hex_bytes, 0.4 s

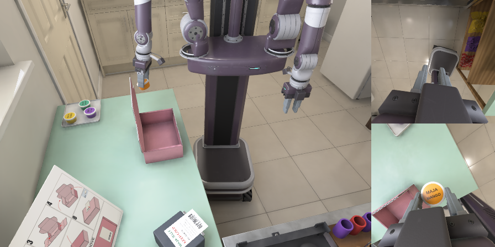R -222 653 1006, -15 99 -1, 19 4 98, 58. L 416 678 803, 1 100 -1, -100 0 -6, 30. Base. Camera 833, -2 68 73, 100 3 0

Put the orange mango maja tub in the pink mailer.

53B4158818C37C54196E78077FE803800800800AEF800800800
